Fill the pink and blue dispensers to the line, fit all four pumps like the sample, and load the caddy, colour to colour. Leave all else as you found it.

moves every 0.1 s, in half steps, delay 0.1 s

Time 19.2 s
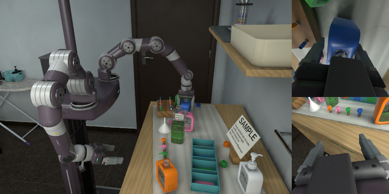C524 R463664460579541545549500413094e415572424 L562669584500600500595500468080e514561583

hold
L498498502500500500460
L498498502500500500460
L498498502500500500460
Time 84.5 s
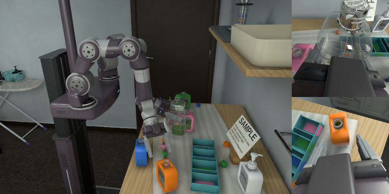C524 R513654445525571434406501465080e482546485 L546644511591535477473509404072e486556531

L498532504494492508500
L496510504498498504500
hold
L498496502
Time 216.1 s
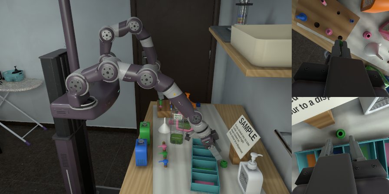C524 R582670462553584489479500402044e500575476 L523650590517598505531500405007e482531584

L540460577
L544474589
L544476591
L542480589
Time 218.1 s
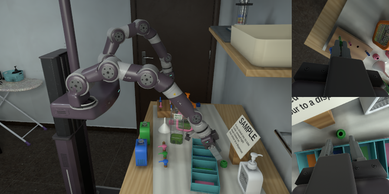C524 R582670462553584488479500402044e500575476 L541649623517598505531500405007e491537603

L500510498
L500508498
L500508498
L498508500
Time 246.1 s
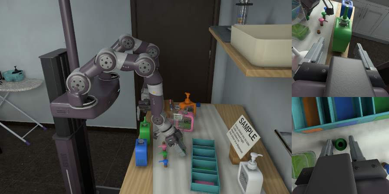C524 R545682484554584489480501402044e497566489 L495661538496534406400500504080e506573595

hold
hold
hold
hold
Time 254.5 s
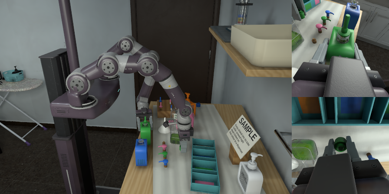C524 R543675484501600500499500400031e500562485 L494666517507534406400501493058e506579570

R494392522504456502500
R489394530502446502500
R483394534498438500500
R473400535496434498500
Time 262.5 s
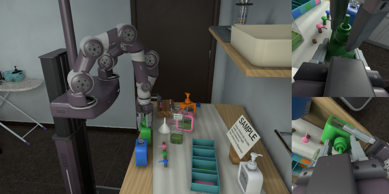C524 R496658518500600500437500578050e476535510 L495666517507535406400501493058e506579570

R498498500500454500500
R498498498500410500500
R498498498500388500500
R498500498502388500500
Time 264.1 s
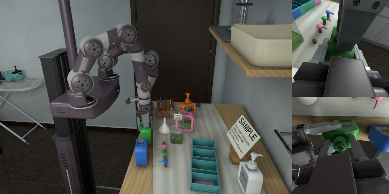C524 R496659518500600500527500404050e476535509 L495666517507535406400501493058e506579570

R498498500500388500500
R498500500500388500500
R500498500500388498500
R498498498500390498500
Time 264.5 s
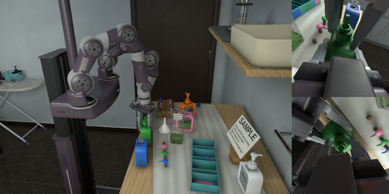C524 R496658518500600500589500454050e476535509 L495666517507535406400501493058e506579570

R498498498500388500500
R498500500500388500500
R498500500500388500500
R498498500500388500500
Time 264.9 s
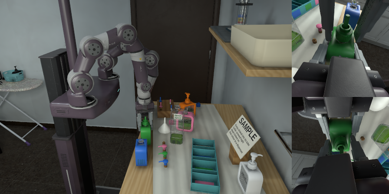C524 R496658518500600500595500532050e476535509 L495666517507535406400501493058e506579570

R498498500500388500500
R498498500500388498500
R498500500500388498500
R496498500500396500460
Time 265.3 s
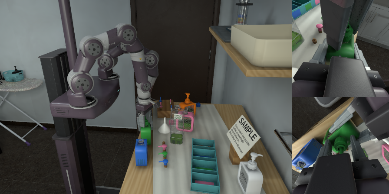C524 R496658518500600500542500591050e476535509 L495666517507535406400501493058e506579570

R498498498500432500460
R498498498500474500460
R498500500500496500490
R498500500500500500490
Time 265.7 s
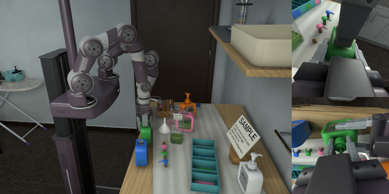C524 R496658518500600500493500600031e476535509 L495666517507535406400501493058e506579570

R498500500500502500490
hold
hold
hold
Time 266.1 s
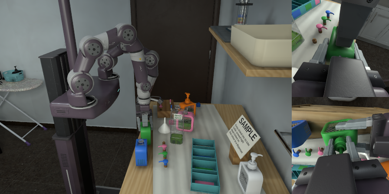C524 R496658518500600500493500600031e476535509 L495666517507534406400501493058e506579570

hold
hold
R500500500500544500500
R500500500500590500500
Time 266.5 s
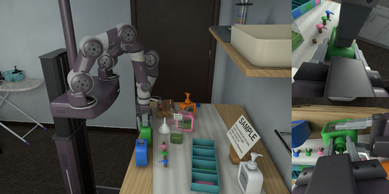C524 R496658518500600500493500600031e476535509 L495666517507535406400501493058e506579570

R500500498500610500500
R498500498500610500500
R498500498500612500500
R498500498500614498500
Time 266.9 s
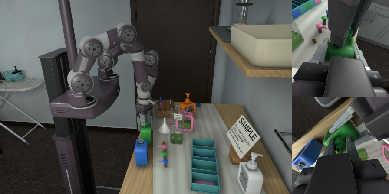C524 R496658518500600500560500580031e476535510 L495666517507535407400501493058e506579570

R498500498502614498500
R498500498502612498500
R500498498502612498500
R498498498502612498500
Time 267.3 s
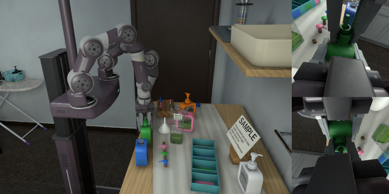C524 R496659518500600499599500512031e476535510 L495667517507535407400502493058e506579570

R498498496504612498500
R498498496502612498500
R496498496502612498500
R496498498502612498500
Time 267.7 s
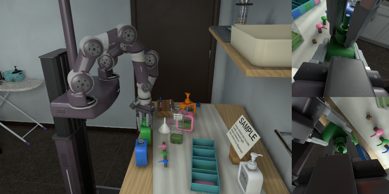C524 R496659518500600499577500436031e476535509 L495667517507535407400502493058e505579570

R496498498502612498500
R496498498502612498500
R494498498502612498500
R494498498502612498500
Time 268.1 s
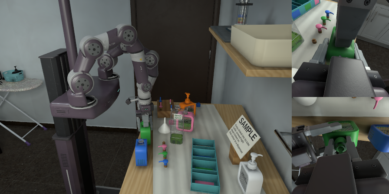C524 R496659518500600499507499400031e476535509 L494667517507535407400502493058e505579570

R496498500502610498500
R496498500502612498500 L500498500
R496498500502614498500
R496498502502614498500
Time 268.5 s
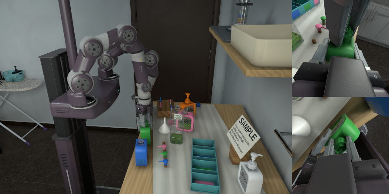C524 R496659517499600499433499426031e476535510 L494667517506535406400502494058e506579570

R498498500500616500500
R498498502502618498500
R498498500502618496500
R500498500502620496500
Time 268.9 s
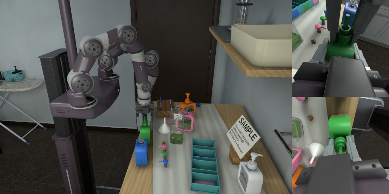C524 R495659518499600499400499495032e476535510 L494666517505535406400501496058e506579570

R500498500502620496500
R498500500500610496500
R498500500500572498500
R498500498500532498500
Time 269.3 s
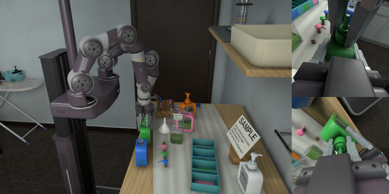C524 R496659518500600500427500568032e476535509 L494667517505535406400501495059e506579570

R498500498500510500500
hold
hold
hold
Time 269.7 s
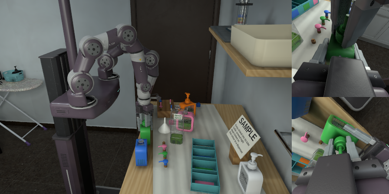C524 R496659518500600500435500576031e476535509 L494666517505535406400501495058e506579570

hold
hold
hold
hold
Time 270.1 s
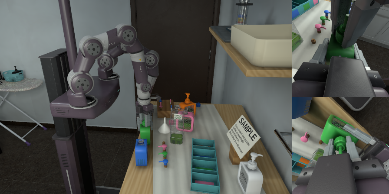C524 R496659518500600500435500576031e476535509 L494666517505535406400501495058e506579570

hold
hold
hold
hold
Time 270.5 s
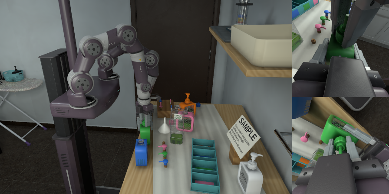C524 R496659518500600500435500576031e476535509 L494666517505535406400501495058e506579570

hold
hold
hold
hold
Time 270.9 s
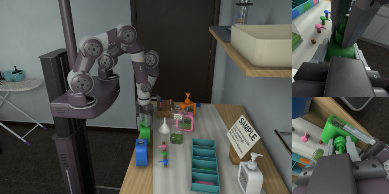C524 R496659518500600500435500576031e476535509 L494666517505535406400501495058e506579570

hold
hold
hold
hold
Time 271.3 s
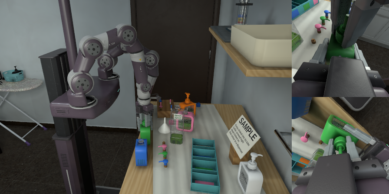C524 R496659518500600500435500576031e476535509 L494666517505535406400501495058e506579570

hold
hold
hold
hold
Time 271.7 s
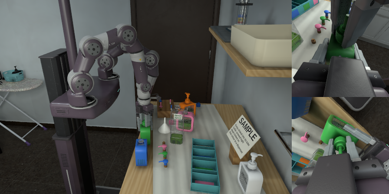C524 R496659518500600500435500576031e476535509 L494666517505535406400501495058e506579570

hold
hold
hold
hold
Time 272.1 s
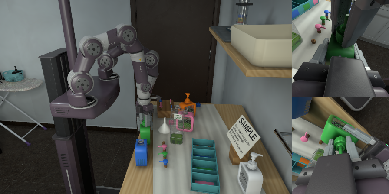C524 R496659518500600500435500576031e476535509 L494666517505535406400501495058e506579570

hold
hold
hold
hold
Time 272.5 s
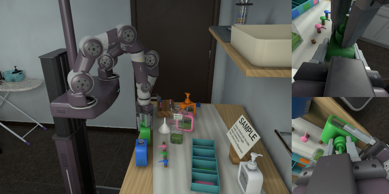C524 R496659518500600500435500576031e476535509 L494666517505535406400501495058e506579570

hold
hold
hold
hold
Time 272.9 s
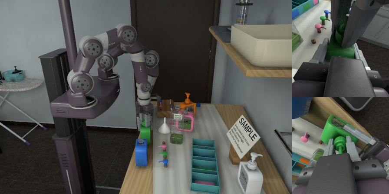C524 R496659518500600500435500576031e476535509 L494666517505535406400501495058e506579570

hold
R496500500500504500519 L500498500500496502522
hold
hold
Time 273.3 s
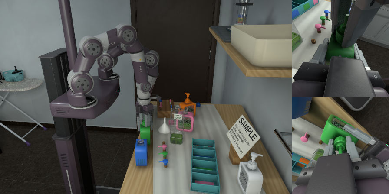C524 R496659518500600500436500577039e476535509 L494666517505535406400501495067e506579570

hold
hold
R500480500
R498452500
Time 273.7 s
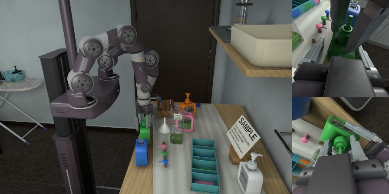C524 R495659518500600500437500577050e476535509 L495666517506535406400500493080e506579570

R498432498500498500500
R496424498498490500530
R498432496494476498500
R498444494492460498500
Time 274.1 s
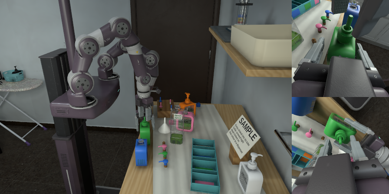C524 R496647518501600500435500576050e468526506 L494666517506535406400500493080e506579570

R498456486490444498500
R501460476486432498500
R499466464484424496500
R497474454484416496500
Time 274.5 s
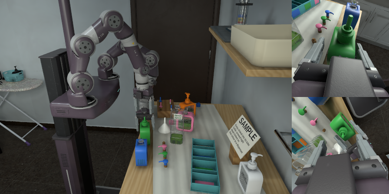C524 R496637515504600493411507546080e461519504 L495666517506535406400500493080e506579570

R495482448482410496500 L496494516
R497484446482406496500 L493484544
R499484448482406496500e478484478 L492474570500498500500
R499486450480406496500e477486473 L492466588502498500465
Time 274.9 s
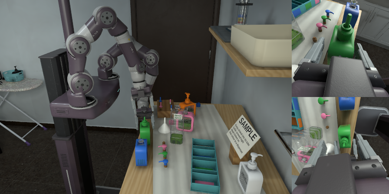C524 R495632505514598487402512482080e455515499 L494665521506535406400500493080e506578576

R499486452482408494500 L510454568508492504500
R497486452482412494500 L539442529516482510500
R495484450484420496500 L560436485524474517500
R497484450486428496500 L569436458528466519500
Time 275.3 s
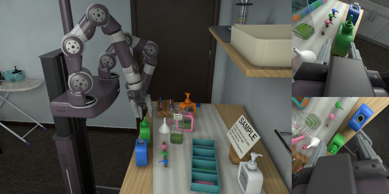C524 R496629495527596488435508424080e449513493 L498656534512540409401497486045e504565590

R499484456488438496500 L567436445530460519500
R497484466490448496500 L561436447532454519500
R496490480498454500500 L551432447532450521500
R496504494508458506500 L537428447530448523500
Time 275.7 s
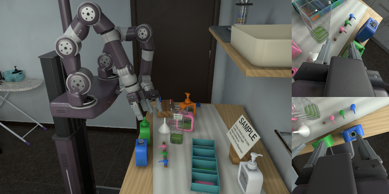C524 R495626485533594494478502403080e443511488 L512643524528562427410490458045e494538568

R500520502520454510500 L521448436525448527500
R502532504526446511500e573520454 L506486422521452530500
R504544502532438505500e573542438 L500528416519456534500
R502552500536432499500 L498554418517458536500
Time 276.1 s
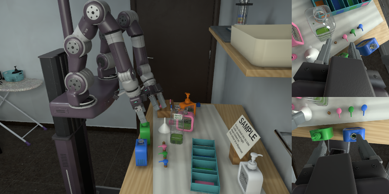C524 R495630485526595516512513402080e455511481 L517634511537580453433487427045e476523553

R504554494538430489500 L500570424517460538500
R504554484540430479500 L502574430517462540500
R503544464539432469500e539558439 L501574434519464536500e542574419
R497530444539434461500e526592391 L499574436519466534500e523542452
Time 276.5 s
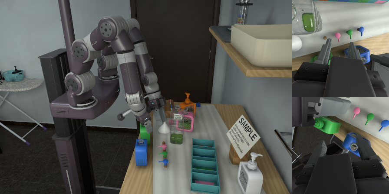C524 R496642483514584552559534427080e471526462 L517647494523594474462484409045e479534537

R486530432537436455500 L501568444519470528500
R480540428535442453500 L507562448517474524500
R481548436529452455500 L507556456518478520500
R483550448523464460500 L507542466514482512500
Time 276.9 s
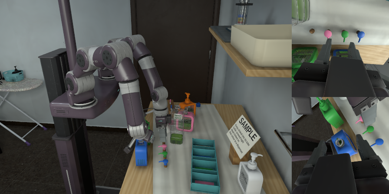C524 R494650469507564577593524472080e474547440 L517662481506600492487493401045e486552523

R487548460517472468500 L504528480510488506500
R489544466511478476500 L500512494
R492530478506486484500
hold
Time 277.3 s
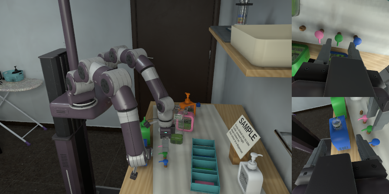C524 R490660459502551586600503496080e473566429 L518669476500600501496501400045e487565518

hold
hold
R500500502 L500498502
hold
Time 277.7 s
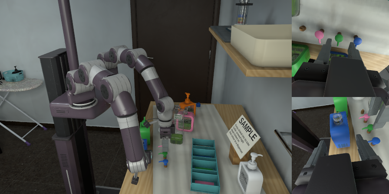C524 R490662458501550587600500499080e473569428 L518669476500600500496500400045e487565518

hold
hold
L500518508
L500540512
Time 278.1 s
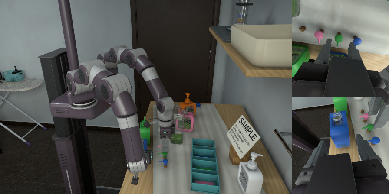C524 R490662458501550587600500499080e473569428 L518669476500600500496500400045e487565518

L500548510
L498540504
L498530502
L498520502
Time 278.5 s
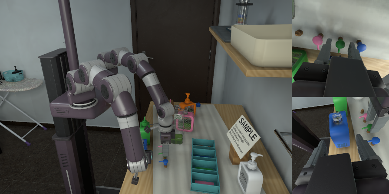C524 R490662458501550587600500499080e473569428 L519677477500600501496501400045e488572518

L498512502
L498506502
L498502502
hold
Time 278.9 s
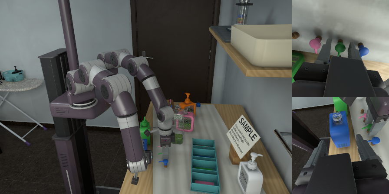C524 R490662458501550587600500499080e473569428 L519681477500600501496501400045e488575517

L498498502500500500460
L500498502500500500460
L500498502500500500460
L498498502498500500490
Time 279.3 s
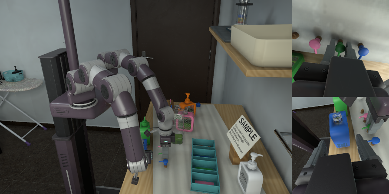C524 R490662458501550587600500499080e473569428 L519681477500600501496501400025e488575517

L498498502498500500490
L498498502500500500490
hold
hold
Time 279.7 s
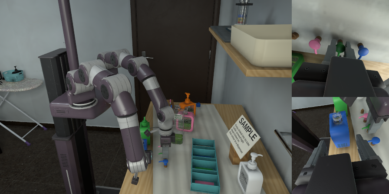C524 R490662458501550587600500499080e473569428 L519681477500600500496500400024e489575517

hold
hold
hold
L498498504
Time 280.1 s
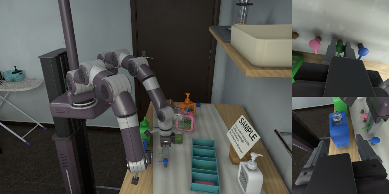C524 R490662458501550587600500499080e473569428 L519681477500600500496500400024e488575517

L498496506
hold
L500498504
hold
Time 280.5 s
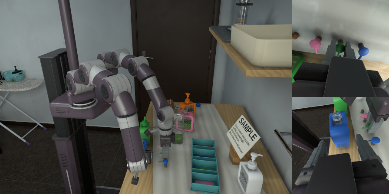C524 R490662458501550587600500499080e473569428 L519681477500600500496500400024e489575517

hold
hold
hold
hold
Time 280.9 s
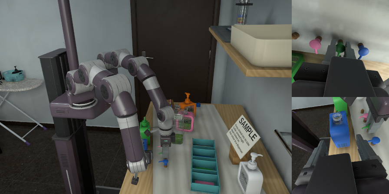C524 R490662458501550587600500499080e473569428 L519681477500600500496500400024e489575518

hold
hold
L498468504
L498434504
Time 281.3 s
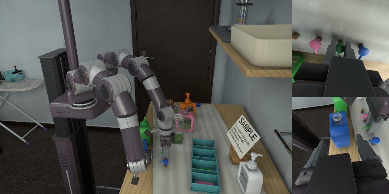C524 R490662458501550587600500499080e473569428 L519681477500600500496500400024e489575518

L494406510
L488400518500498500500
L475404537500496500500
L463414557502496502500
